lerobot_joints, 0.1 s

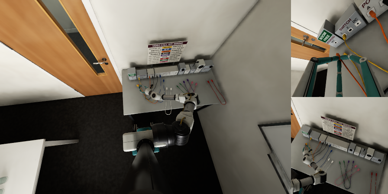R joints 54 42 -107 88 -53 -25 -56, 614 -15 79, 71 53 -46, -37 -28 -89, 5, tips 0 -8 199, 9 4 199, -8 4 199. Torso joints 484. Base. Camera 32 -16 1203, 36 -4 -93, -13 -99 0
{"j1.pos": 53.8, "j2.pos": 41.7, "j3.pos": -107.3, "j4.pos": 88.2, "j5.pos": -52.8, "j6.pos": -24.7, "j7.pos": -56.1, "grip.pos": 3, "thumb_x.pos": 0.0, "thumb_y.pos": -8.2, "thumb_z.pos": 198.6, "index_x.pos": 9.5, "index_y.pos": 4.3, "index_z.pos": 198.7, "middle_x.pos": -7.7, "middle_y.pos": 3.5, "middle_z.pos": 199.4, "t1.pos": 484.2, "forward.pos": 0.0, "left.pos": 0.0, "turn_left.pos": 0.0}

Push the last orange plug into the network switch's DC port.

{"j1.pos": 52.6, "j2.pos": 39.4, "j3.pos": -109.3, "j4.pos": 91.4, "j5.pos": -39.8, "j6.pos": -40.1, "j7.pos": -63.0, "grip.pos": 0, "thumb_x.pos": 0.0, "thumb_y.pos": -7.6, "thumb_z.pos": 198.5, "index_x.pos": 6.8, "index_y.pos": 3.9, "index_z.pos": 198.0, "middle_x.pos": -4.6, "middle_y.pos": 2.7, "middle_z.pos": 198.5, "t1.pos": 483.8, "forward.pos": 0.0, "left.pos": -0.2, "turn_left.pos": 0.0}
